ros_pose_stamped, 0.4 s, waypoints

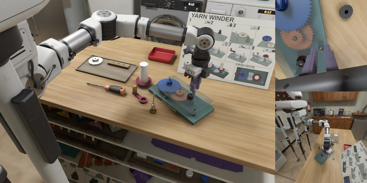R 687 -400 891, 1 0 -100, 88 -48 0, 17. Base. Camera -60 -451 1470, 71 29 -64, 37 -93 -1
pose: {position: {x: 0.6870, y: -0.4000, z: 0.8910}, orientation: {x: 0.860, y: 0.510, z: 0.003, w: 0.001}}
gripper: {position: 0.0167}
base: {forward: 0.0000, left: 0.0000, turn_left: 0.000}

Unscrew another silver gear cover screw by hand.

pose: {position: {x: 0.6868, y: -0.3999, z: 0.8913}, orientation: {x: 0.999, y: 0.044, z: 0.003, w: -0.003}}
base: {forward: 0.0000, left: -0.0001, turn_left: 0.000}
